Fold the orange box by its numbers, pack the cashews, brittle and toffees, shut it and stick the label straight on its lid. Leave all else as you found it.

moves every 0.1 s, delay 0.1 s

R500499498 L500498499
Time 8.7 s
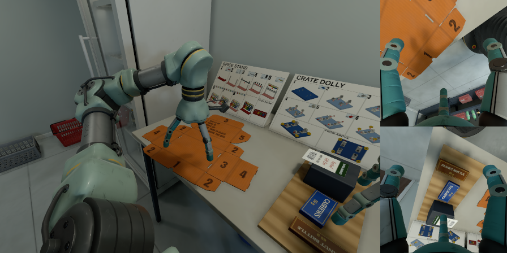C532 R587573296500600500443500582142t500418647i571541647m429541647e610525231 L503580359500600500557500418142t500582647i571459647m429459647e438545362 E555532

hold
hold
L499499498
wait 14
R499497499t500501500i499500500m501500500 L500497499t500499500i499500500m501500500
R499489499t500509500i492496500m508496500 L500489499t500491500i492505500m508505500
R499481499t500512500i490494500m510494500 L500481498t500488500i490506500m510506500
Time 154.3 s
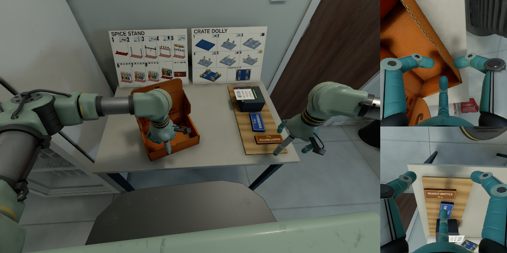C554 R592638331500600500409500542107t500439646i553530647m447531647e638559281 L476648338501600502533501405037t500527633i523487633m477486633e411577315 E494554

L473481489506529497500
L467483486507536496500e457502474
L464485485508540496500e452506467
L461488483509543495500
L460490484510545495500
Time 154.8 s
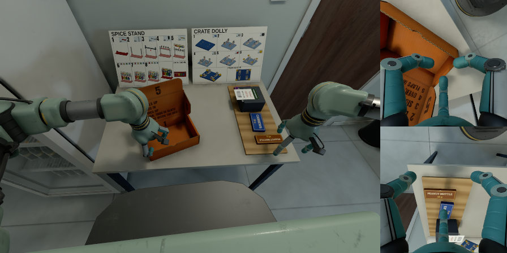C554 R592638331500600500409500542107t500439646i553530647m447531647e638559281 L464641334509599509485511402037t500527633i523487633m477486633e395575307 E494554

L460492484510545496500
L460493484510545496500
L460495484510545496500
R499499499 L460496484510546496500
L460497485510546496500
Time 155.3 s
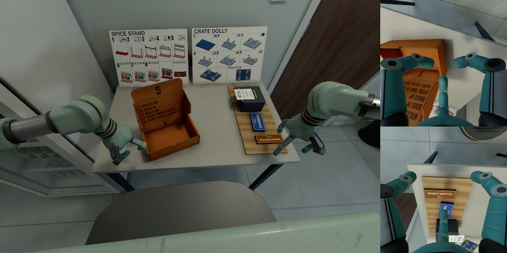C554 R592638331500600500409500542107t500439646i553530647m447531647e638559281 L448638328523596513430526434037t500527633i523487633m477486633e375576287 E494554

L463498486509542496500
L475498490506529497500
hold
L497499498
hold
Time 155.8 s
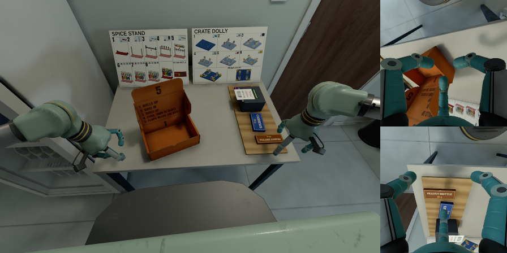C554 R592638331500600500409500542107t500439646i553530647m447531647e638559282 L437638324533594509410534474037t500527633i523487633m477486633e366574271 E494554

hold
hold
Lt500503503i502498503m497499503
Lt500515511i513492511m486492511
Lt500532515i531482515m469482515
Lt500542511i541477510m459477510
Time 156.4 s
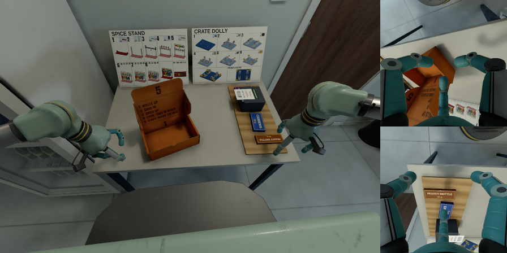C554 R592638331500600500409500542107t500439646i553530647m447531647e638559282 L437638324533594509410534474047t500532637i527484637m473484638e366574271 E494554

Lt500538502i530483503m470483503
Lt500523498i519489498m481489498
hold
hold
Lt500501500
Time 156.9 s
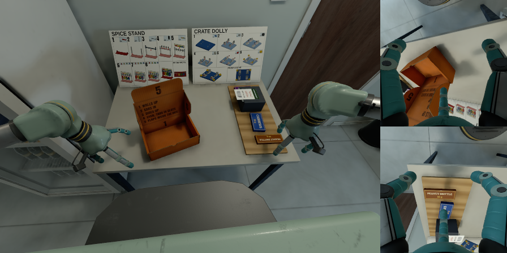C554 R592638331500600500409500542107t500439646i553530647m447531647e638559282 L437638324533594509410534474142t500581647i570460647m430460647e366574271 E494554

B501497505
B503488517
B506476534
B509465549
B512457560
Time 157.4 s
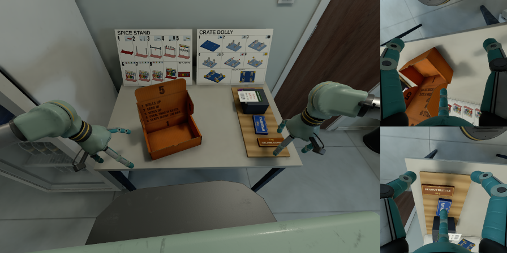C554 R593637332501600500409500542107t500439646i553530647m447531647e641559283 L438638324533594509410535474142t500582647i571459647m429459647e368574272 E494554

B514452567
B514451568
B513455565
B511461557
B509469545
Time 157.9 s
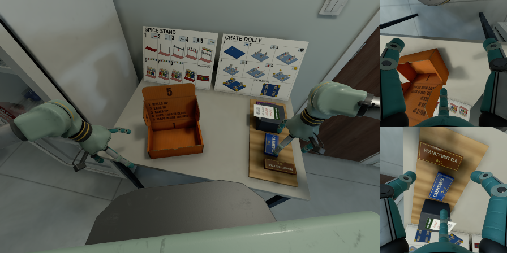C554 R591639332499600500409500542107t500439646i553530647m447531647e636559282 L436638324532594509409533474142t500582647i571459647m429459647e364574271 E494554

B506480529
B502492512
hold
hold
hold
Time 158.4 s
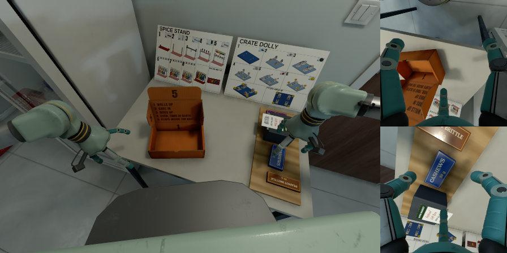C554 R591638331500600500409500542107t500439646i553530647m447531647e637559281 L436638323533594509410534474142t500582647i571459647m429459647e364574270 E494554

hold
hold
hold
hold
hold
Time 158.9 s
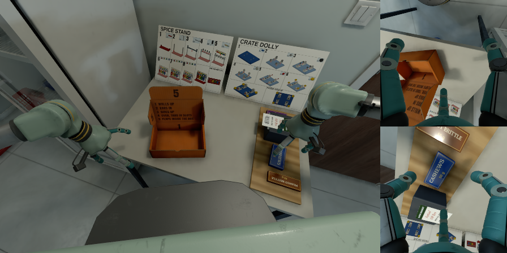C554 R592638331500600500409500542107t500439646i553530647m447531647e638559282 L437638324533594509410534474142t500582647i571459647m429459647e365574271 E494554

hold
hold
hold
hold
E491503
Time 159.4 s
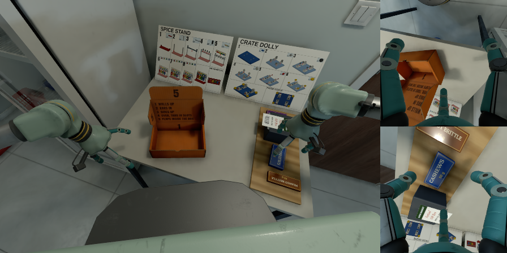C554 R592638331500600500409500542107t500439646i553530647m447531647e638559282 L437638324533594509410534474142t500582647i571459647m429459647e366574271 E494554

E470511
E446521
E435525
E445521
hold
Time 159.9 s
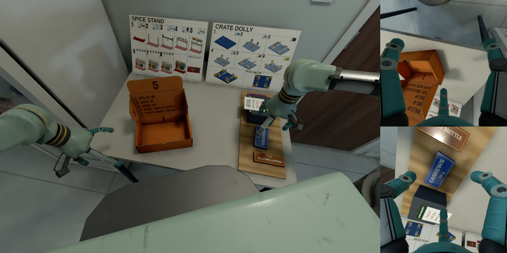C558 R574637347500600500403500526107t500439646i553530647m447531647e628558306 L423637312531594515415534459142t500582647i571459647m429459647e362573248 E484558

hold
hold
hold
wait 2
R500501499
R500513499
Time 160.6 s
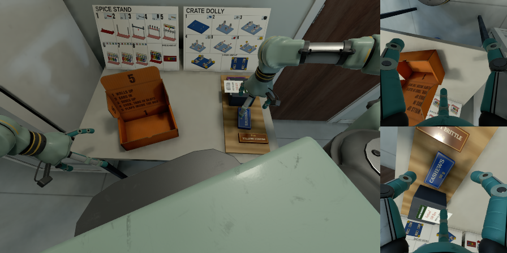C561 R561637355500600500401500515107t500439646i553530647m447531647e619557320 L414636303529594518421534449142t500582647i571459647m429459647e361572232 E477560

R499527499
R499537500
R498541500
R499540500
R499538499
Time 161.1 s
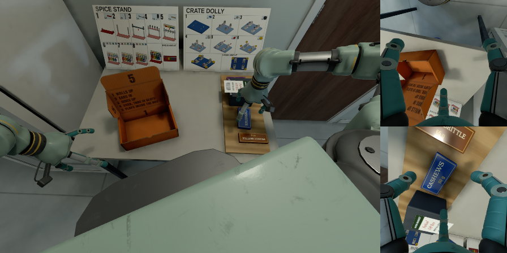C561 R561648355500600500401500515107t500439646i553530647m447531647e617561323 L414636303529594518421534449142t500582647i571459647m429459647e361572232 E477560

R500532498
R500528498
R501522499
R500517499
R500510499
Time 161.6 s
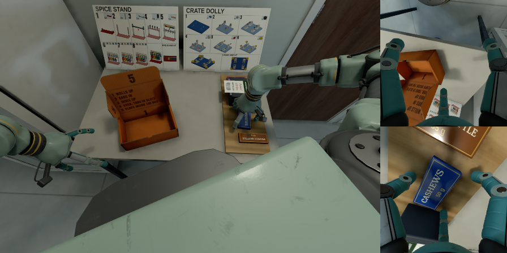C561 R560662355500600500401500515107t500439646i553530647m447531647e613568325 L414636303529594518421534449142t500582647i571459647m429459647e361572232 E477560

hold
hold
hold
Rt500508501i496498500m503498500
Rt500508500
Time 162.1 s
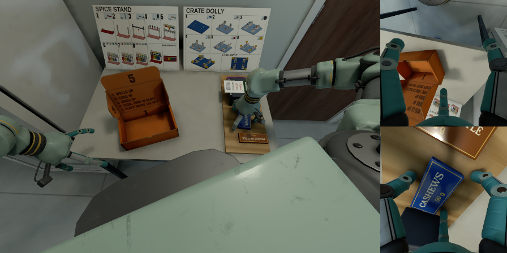C561 R560665355500600500401500515106t500439646i553530647m447531647e613569325 L414636303529594518421534449142t500582647i571459647m429459647e361572232 E477560

Rt500506500
Rt500501500i496498500m504498500
Rt500499500i496498500m504498500
Ri496498500m504498500
Rt500501500i496498500m504498500
Rt500502500i496497500m504497500
Ri496497500m504497500
Rt500502500i496497500m504497500
Rt500502500i495498500m505497500
Rt500503500i495498500
